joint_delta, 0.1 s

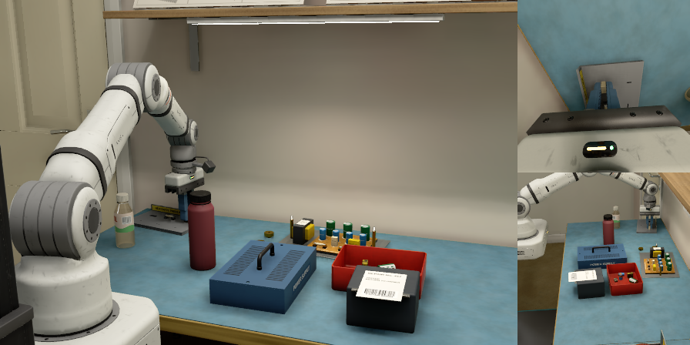R joints -13 61 59 0 59 -68, 753 154 29, 1 0 -100, -99 17 -1, 8. Torso joints 479. Base. Camera -681 -627 546, 90 36 -24, 37 -93 -2

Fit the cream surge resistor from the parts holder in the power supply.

R500494500500505500492
